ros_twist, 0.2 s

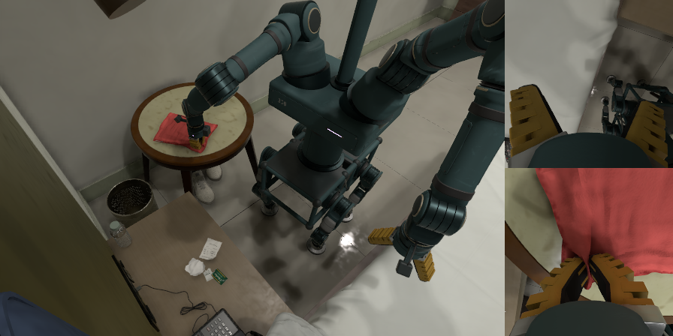R 360 -395 516, 0 0 -100, -90 -44 0, 2. L 419 430 781, 0 0 -100, 0 -100 0, 87. Camera 877 382 1455, -47 -43 -77, -69 72 2

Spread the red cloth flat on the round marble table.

right_twist: {linear: {x: -0.007, y: -0.002, z: 0.025}, angular: {x: 0.00, y: 0.00, z: 0.00}}
right_gripper: {position: 0.002}
left_twist: {linear: {x: 0.000, y: 0.000, z: 0.000}, angular: {x: 0.00, y: 0.00, z: 0.00}}
left_gripper: {position: 0.087}
